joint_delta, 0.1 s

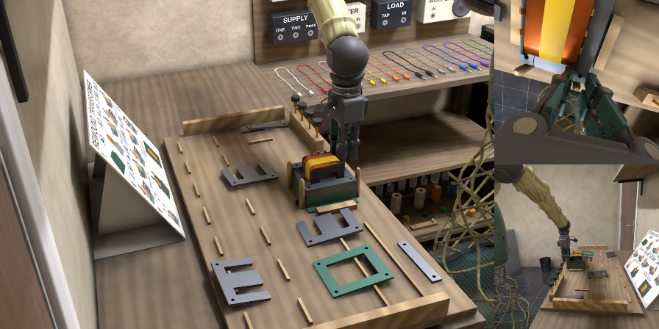R joints 120 37 48 121 101 60 86, 622 -129 96, 0 0 -100, -24 -97 0, 19. Torso joints 621. Camera 1353 738 728, -41 -76 -51, -86 50 -5

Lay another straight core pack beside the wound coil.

R497498498500495496504490
